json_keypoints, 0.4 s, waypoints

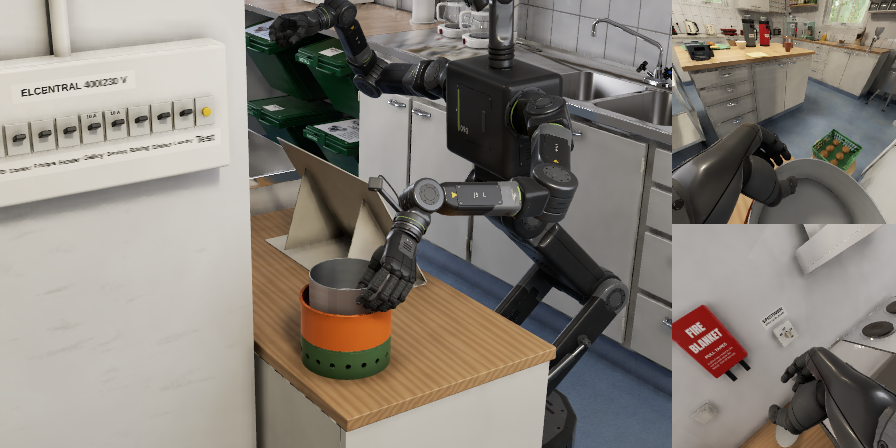R 450 -346 1263, 60 73 -33, 78 -62 5, 22, tips 15 21 124, 15 72 125, 6 43 74, -10 40 66, -21 39 59. L 674 549 969, 60 -17 -78, -27 -96 1, 24, tips 15 -27 124, 21 -66 125, 3 -66 125, -13 -66 122, -28 -68 109. Base. Camera 1454 2054 1782, -40 -84 -37, -90 43 1
{"right": {"points": [378.5, -433.9, 1302.9, 434.0, -333.5, 1262.0, 466.7, -359.4, 1264.1], "thumb": [15.3, 21.0, 124.2], "index": [15.1, 72.2, 125.5], "middle": [6.4, 43.4, 74.4], "ring": [-9.6, 40.2, 65.9], "little": [-20.9, 39.4, 59.2]}, "left": {"points": [601.6, 569.3, 1062.8, 668.0, 527.6, 969.4, 679.7, 569.5, 969.2], "thumb": [15.4, -27.5, 123.9], "index": [21.1, -65.9, 125.3], "middle": [3.5, -66.1, 125.4], "ring": [-12.8, -65.9, 121.6], "little": [-27.8, -67.8, 109.4]}, "base": [0.0, 0.0, 0.000]}

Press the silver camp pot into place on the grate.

{"right": {"points": [378.7, -434.0, 1302.7, 434.2, -333.6, 1261.9, 466.8, -359.4, 1264.0], "thumb": [15.5, 20.8, 124.2], "index": [15.0, 72.5, 125.5], "middle": [6.4, 43.4, 74.6], "ring": [-9.7, 39.7, 66.3], "little": [-20.6, 39.5, 59.3]}, "left": {"points": [601.3, 569.4, 1062.4, 669.0, 531.9, 969.0, 678.5, 565.9, 968.9], "thumb": [15.4, -31.5, 123.9], "index": [21.2, -60.9, 125.3], "middle": [4.5, -61.1, 125.3], "ring": [-12.8, -60.9, 121.6], "little": [-27.8, -61.8, 109.4]}, "base": [0.1, -0.2, 0.000]}
